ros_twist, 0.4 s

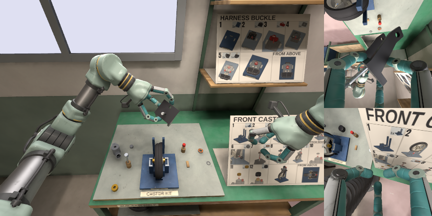R 434 -307 230, 28 28 -92, -20 -92 -34, 26, tips 0 -21 133, 18 10 132, -18 10 132. L 529 23 302, 5 -74 -67, 89 34 -31, 56, tips 0 29 142, 37 -14 145, -36 -15 145. Base. Camera 113 4 614, 80 5 -60, 6 -100 0

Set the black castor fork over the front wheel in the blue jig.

right_twist: {linear: {x: 0.000, y: 0.000, z: 0.000}, angular: {x: 0.00, y: 0.00, z: 0.00}}
right_gripper: {position: 0.026}
right_thumb: {thumb_x: 0.000, thumb_y: 0.000, thumb_z: 0.000}
right_index: {index_x: 0.000, index_y: 0.000, index_z: 0.000}
right_middle: {middle_x: 0.000, middle_y: 0.000, middle_z: 0.000}
left_twist: {linear: {x: -0.074, y: -0.017, z: 0.015}, angular: {x: -0.12, y: 0.60, z: 0.54}}
left_gripper: {position: 0.041}
left_thumb: {thumb_x: 0.000, thumb_y: 0.000, thumb_z: 0.000}
left_index: {index_x: 0.000, index_y: 0.000, index_z: 0.000}
left_middle: {middle_x: 0.000, middle_y: 0.000, middle_z: 0.000}
cmd_vel: {linear: {x: 0.000, y: 0.000}, angular: {z: 0.000}}
